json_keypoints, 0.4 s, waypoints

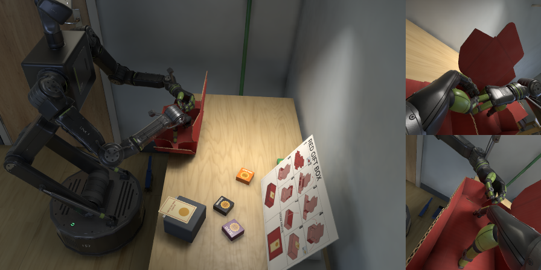R 489 -18 794, 1 4 -100, 17 98 4, 96, tips 15 -17 120, 24 106 124, 6 109 125, -10 40 66, -21 39 60. L 506 74 860, -7 -99 -13, -100 8 -6, 0, tips 17 -41 122, 23 -56 124, 6 -54 123, -10 -41 59, -21 -40 54. Base. Camera 641 -1244 1888, -2 74 -67, 100 5 2
{"right": {"points": [488.5, -22.2, 914.1, 479.2, -75.0, 792.1, 499.0, 39.2, 796.3], "thumb": [15.2, -17.3, 120.3], "index": [23.9, 105.8, 124.3], "middle": [5.6, 108.6, 124.9], "ring": [-9.7, 40.2, 66.1], "little": [-21.0, 39.1, 59.6]}, "left": {"points": [513.9, 192.3, 875.9, 495.7, 74.4, 859.7, 515.6, 72.9, 860.8], "thumb": [16.5, -40.7, 122.2], "index": [23.0, -56.0, 124.2], "middle": [6.4, -54.3, 123.2], "ring": [-10.0, -40.5, 59.5], "little": [-21.4, -40.0, 53.9]}, "base": [0.0, 0.0, 0.000]}

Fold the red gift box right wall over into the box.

{"right": {"points": [489.4, -18.9, 903.4, 477.7, -76.1, 783.7, 497.3, 37.8, 783.1], "thumb": [15.3, -15.8, 120.2], "index": [24.1, 105.4, 124.1], "middle": [5.6, 108.6, 125.9], "ring": [-9.7, 39.5, 65.6], "little": [-20.8, 39.1, 59.6]}, "left": {"points": [517.0, 192.1, 868.3, 497.5, 74.3, 850.4, 523.7, 72.3, 855.0], "thumb": [15.4, -36.8, 123.7], "index": [24.0, -58.3, 124.9], "middle": [6.3, -57.8, 125.0], "ring": [-10.0, -41.1, 62.4], "little": [-20.7, -39.5, 56.7]}, "base": [0.1, 0.0, 0.000]}
